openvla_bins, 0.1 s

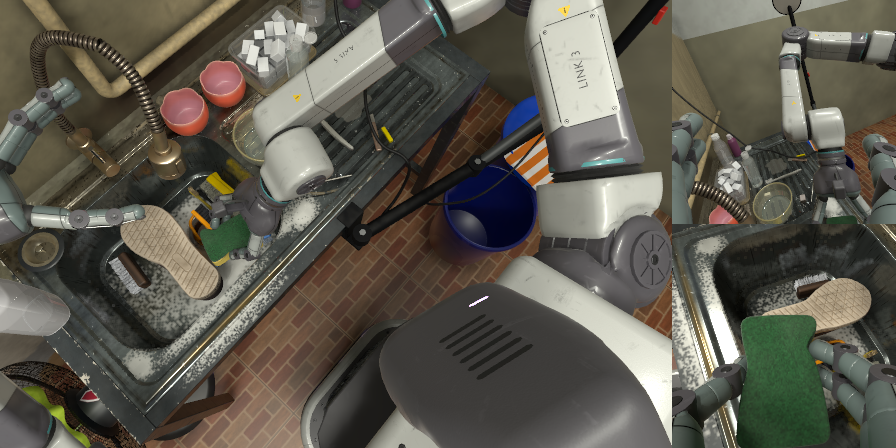R -187 22 767, -59 45 68, -43 -88 21, 44, tips 0 -32 146, 12 28 147, -12 29 147. L -261 -76 480, 85 -47 25, 47 88 5, 126, tips 0 75 145, 12 -74 147, -12 -74 147. Camera 1550, 3 -31 -95

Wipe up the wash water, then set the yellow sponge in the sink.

127 129 127 128 128 128 58 128 128 128 128 128 128 128 128 128 128 128 128 128 128 128 255 128 128 128 128 128 128 128 128 128
